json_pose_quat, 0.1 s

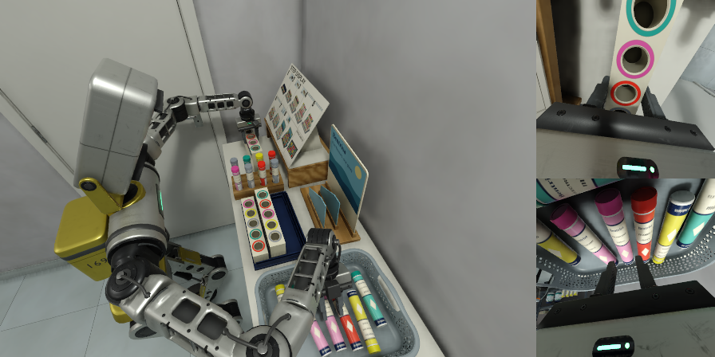R 440 -382 86, -9 -53 -85, 99 -16 0, 34. L 507 429 106, 0 0 -100, -99 12 0, 51. Base. Camera 257 -520 791, 23 67 -70, 92 -39 -8
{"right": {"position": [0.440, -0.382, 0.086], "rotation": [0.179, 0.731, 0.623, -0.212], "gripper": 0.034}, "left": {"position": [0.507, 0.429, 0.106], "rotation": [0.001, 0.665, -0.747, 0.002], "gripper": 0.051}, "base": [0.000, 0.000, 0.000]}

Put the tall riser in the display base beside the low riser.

{"left": {"position": [0.507, 0.428, 0.133], "gripper": 0.041}}
